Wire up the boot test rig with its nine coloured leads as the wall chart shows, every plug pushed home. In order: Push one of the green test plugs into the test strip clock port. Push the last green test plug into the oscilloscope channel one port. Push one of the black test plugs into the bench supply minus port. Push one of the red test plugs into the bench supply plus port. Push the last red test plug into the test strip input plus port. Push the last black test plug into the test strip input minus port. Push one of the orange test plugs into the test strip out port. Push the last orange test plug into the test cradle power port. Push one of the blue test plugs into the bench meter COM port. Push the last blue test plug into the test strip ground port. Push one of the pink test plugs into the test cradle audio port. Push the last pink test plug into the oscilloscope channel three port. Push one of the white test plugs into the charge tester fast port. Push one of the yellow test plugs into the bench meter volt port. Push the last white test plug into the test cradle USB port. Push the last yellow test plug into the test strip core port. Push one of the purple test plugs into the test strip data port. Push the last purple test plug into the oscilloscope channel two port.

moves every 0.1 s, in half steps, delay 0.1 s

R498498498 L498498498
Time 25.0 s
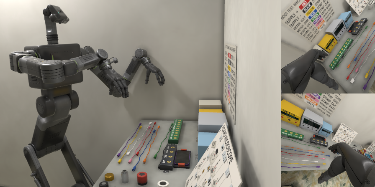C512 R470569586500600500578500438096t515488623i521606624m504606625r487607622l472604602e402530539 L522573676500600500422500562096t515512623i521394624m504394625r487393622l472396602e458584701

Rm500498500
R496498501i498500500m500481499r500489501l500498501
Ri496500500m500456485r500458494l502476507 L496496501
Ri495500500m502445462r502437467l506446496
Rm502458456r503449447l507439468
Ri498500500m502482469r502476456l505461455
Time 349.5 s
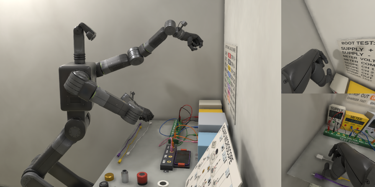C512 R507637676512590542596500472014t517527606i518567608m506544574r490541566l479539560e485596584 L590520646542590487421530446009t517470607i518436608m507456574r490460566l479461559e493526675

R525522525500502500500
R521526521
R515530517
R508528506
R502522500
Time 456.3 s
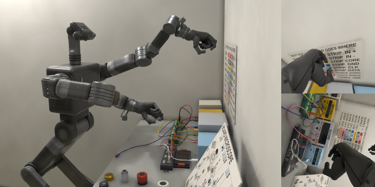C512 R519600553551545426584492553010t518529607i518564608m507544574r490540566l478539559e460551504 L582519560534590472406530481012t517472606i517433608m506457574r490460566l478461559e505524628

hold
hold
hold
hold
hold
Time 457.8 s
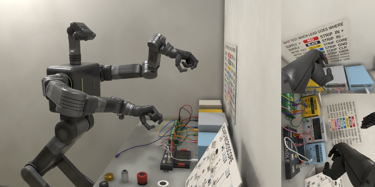C512 R517600535556567452582464545010t518529607i518564608m507544574r490540566l478539559e435552483 L558543562525591466403524493007t518469606i518437607m506457574r490460566l479461559e514545643

R493496441538498492500e407508466 L421574506499514509500r500500501l500500501
R493496441538498492500e411508473 L422574508499512509500r500500502
R493496441538498492500e416510480 L422574508499512509500e498552524
R493496441538498492500e422510486 L424572507498514507500
R491498441540498492500e429512492 L422574508498514507500
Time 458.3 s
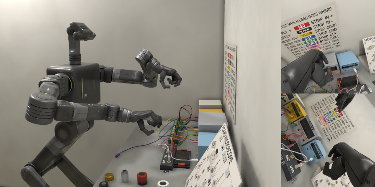C512 R515600520562576478578445530010t518529607i518564608m507544574r490540566l478539559e410555474 L537563563515592463402518505008t518470607i518437608m506457575r490460566l479461560e515561650

R492498443537498491500 L424574507499512509500
R491498441537498491500 L424572507499512509500
R494498443538498492500 L426572506500512506500
R493498445536498493500 L428566507500512506500
R494498460528498494500 L445550507500510504500
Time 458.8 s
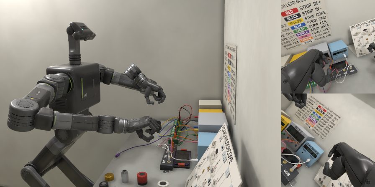C512 R514599505568573506573432510010t518529607i518564608m507544574r490540566l478539559e394559473 L516583564505592461402512516008t518470607i518437608m506457575r490460566l479461560e512575655

R495498474518498498500 L463532505500506504500
R499496485514498497500 L474524503500504504500
R499496485512500498500e490530508 L475522503499504503500
R500496489512500498500 L476522505499504503500
R501494485512500498500 L474522503501506502500e496510506
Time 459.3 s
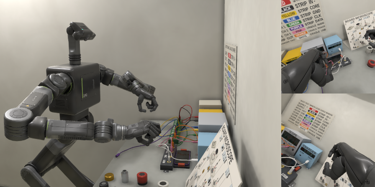C512 R513600498569570519571430500010t518529607i518564608m507544574r490540566l478539559e388568475 L507592565500592460403509521008t518470607i518437608m506457575r490460566l479461560e509583657

R497500475516500496500 L467530504501506502500e494514507
R494500466519500495500 L459538504499506503500e489524506
R491500463522500496500 L453544505498508505500
R494494462523500494500 L446548505498508505500
R496496461526500495500 L436560506500510504500
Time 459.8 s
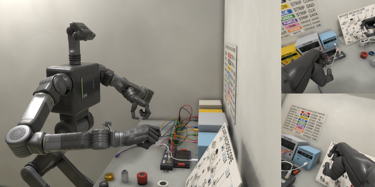C512 R512600490571563531569429488010t518529607i518564608m507544574r490540566l478539559e385588483 L496602565494591459404506527008t518470607i518437608m506457575r490460566l479461560e506588659

R495500463524498495500 L428570507500512506500
R496498472519498495500 L426572506498512507500e469542514
R498498482514500497500 L424572509498512505500e468540516
L428572514498510505500e466540519
L437570519500508504500e465540521
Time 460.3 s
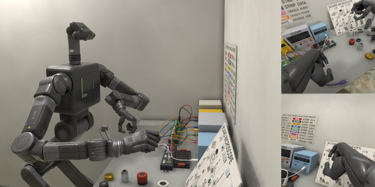C512 R511600482573554542567429476010t518529607i518564608m507544574r490540566l478539559e387597489 L477621567486590460407502537008t518470607i518437608m506457575r490460566l479461560e498600662

L446562522500506504500e469534524
L457552522e473526525
L471540519e480518520
L482526515
hold
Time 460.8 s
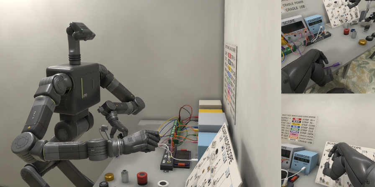C512 R511599483573554542567429476010t518529607i518564608m507544574r490540566l478539559e387597489 L465636572482590460408500540008t518470607i518437608m506457575r490460566l479461560e490608668

L499502503
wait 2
L501498502
hold
L503500503
L503500503
L503498503
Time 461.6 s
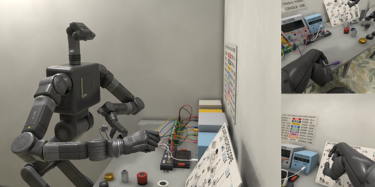C512 R511600483573554542567429476010t518529607i518564608m507544574r490540566l478539559e387597489 L464637572482590460408500540008t518470607i518437608m506457575r490460566l479461560e489609669

hold
R501498502
L500500500
L500508489
L502516476501500502500
L503520467
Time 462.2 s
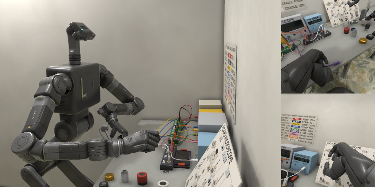C512 R511600483573554542567429476010t518529607i518564608m507544574r490540566l478539559e387597489 L465638571482590460408500540008t518470607i518437608m506457575r490460566l479461560e489609669

R501498502 L506522464501500504500
L503526467
L504530475501500502500e497504480
L501528487
L501524497
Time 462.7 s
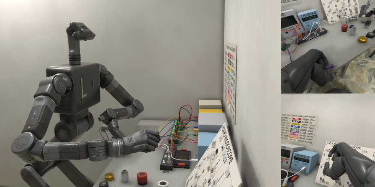C512 R511600483573554542567429476010t518529607i518564608m507544574r490540566l478539559e387597489 L466645562480590461408497540008t518470607i518437608m506457575r490460566l479461560e488611662

L499514503
hold
Li499499500
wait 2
L500506504
L500508504
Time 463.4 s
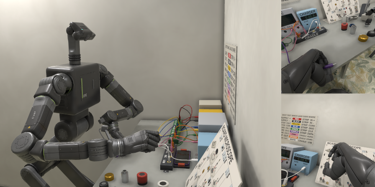C512 R511600483573554542567429476010t518529607i518564608m507544574r490540566l478539559e387597489 L466648562480590461408497540008t518470607i518437607m506457575r490460566l479461560e487611662

L500510504
Lt500498500i500501501
Lt500495500i500503501
hold
L499512503i500504501
Li500504501
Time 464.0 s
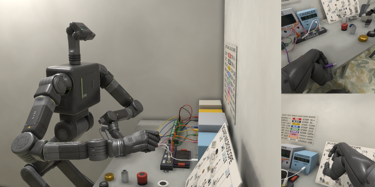C512 R511600483573554542567429476010t518529607i518564608m507544574r490540566l478539559e387597489 L466648562480590460408498540004t518466606i518438607m506457575r490460566l479461560e487612662

hold
L498510505t499503500i500499501
Lt500497498i501504499m500500498r500500499l500500499
Lt501490495i502509496m500500497r500500497l500500497
L497510503t501484492i502514493m500500497l501500497
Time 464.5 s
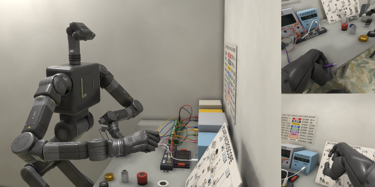C512 R511600483573554542567429476010t518529607i518564608m507544574r490540566l478539559e387597489 L466648562481590460408498540002t518466605i519441606m506457574r490460566l479461560e487612662

L497510503m500500497r500500497
Li501514493m500500497r500500497l501499498
Lm500500497l501500498
Lt501485492m500500497r500500497l500500498
L500512506503500501500m500500497r500500497l500500498
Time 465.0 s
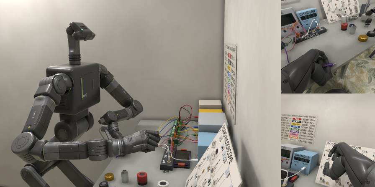C512 R511599483573554542567429476010t518529607i518564608m507544574r490540566l478539559e387597489 L465648561480589460408497540000t518464605i519442606m506457569r491460561l479460556e487612662

hold
Li503514493m500500497r500499497l500499498
L501496502500500500500
L500484504
L500468506501500502500m500499498r499499499l500499498
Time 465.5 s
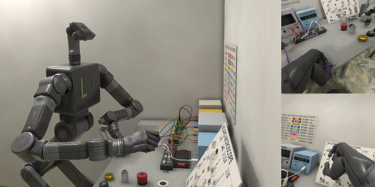C512 R511600483573554542567429476010t518529607i518564608m507544574r490540566l478539559e387597489 L466648561480590461409498541000t518463605i519443606m506457565r491459557l479459553e487612662

L505448507501498502500t501489494i502511494
L511432507498494501500t501493497i501507497r499499499e518484485
L531428510496484500500t501494497i501506497m500499499r500499499e521482492
L555434516492474501500r500498499e517484505
L570452523491468503500t501492496i502508496
